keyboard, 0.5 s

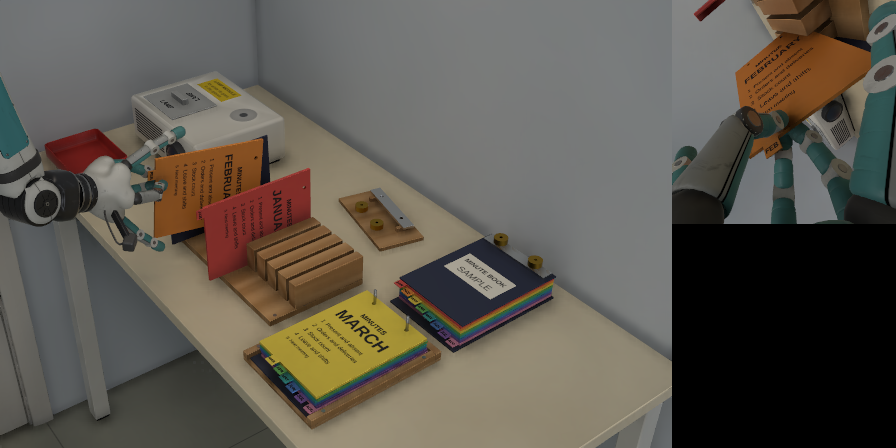R -289 840 1331, 59 35 73, -78 0 62, 1, tips 0 -7 146, 99 -32 140, 5 8 147, -6 8 147, -100 -32 139. Base. Camera 1756, 0 57 82, 100 -1 0

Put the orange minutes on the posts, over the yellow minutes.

> a3 r98 s5 i5 l8 z19 index -7 3 3 middle 1 -1 -1 ring 0 0 1 little 7 2 4
